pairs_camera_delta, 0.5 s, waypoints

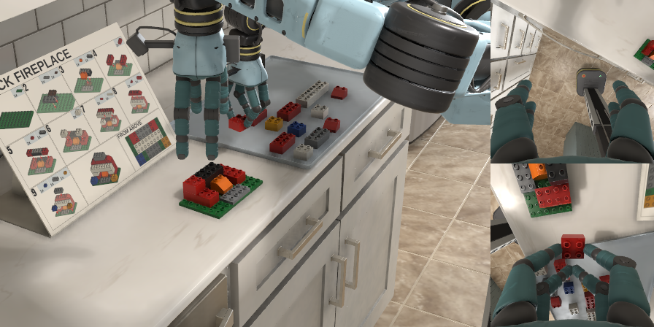R 2 -101 1644, 0 87 50, -75 -33 57, 26, tips 19 -20 131, 19 22 131, -19 5 131, -19 -5 131. L -54 -50 1028, 2 88 48, 8 -48 87, 112, tips 19 66 131, 19 -66 131, -19 -66 131, -19 66 131. Base. Camera 1726, -1 -88 -48

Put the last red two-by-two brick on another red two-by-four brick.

R: position x=-38 y=+53 z=-49 rotation rx=-0.4 ry=-8.5 rz=-4.3 grip=-15 thumb thumb_x=+0 thumb_y=+11 thumb_z=-3 index index_x=+0 index_y=-18 index_z=-6 middle middle_x=+0 middle_y=-17 middle_z=-10 ring ring_x=+0 ring_y=+17 ring_z=-10 | L: rotation rx=+0.1 ry=+0.0 rz=+0.0 | base forward=+0 left=+0 turn_left=+0.0
